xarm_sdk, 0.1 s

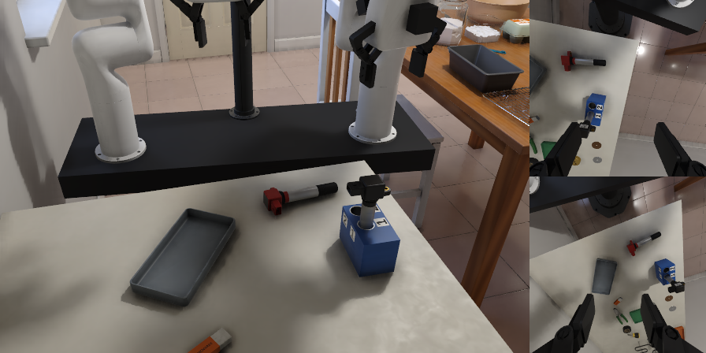R 386 -66 336, 10 4 -99, 23 97 6, 60. L 435 203 273, -2 0 -100, -28 96 1, 89. Camera 1133 -90 575, -82 10 -57, 12 99 -1
right.set_servo_cartesian([386.0, -65.6, 336.2, 176.3, 5.3, 166.6])
right.set_gripper_position(573)
left.set_servo_cartesian([435.3, 203.1, 272.9, 179.6, -1.3, -163.4])
left.set_gripper_position(850)

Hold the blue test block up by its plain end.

right.set_servo_cartesian([388.7, -48.0, 323.3, 167.4, 9.5, 147.4])
left.set_servo_cartesian([466.0, 197.2, 259.1, 178.3, -2.2, -140.9])
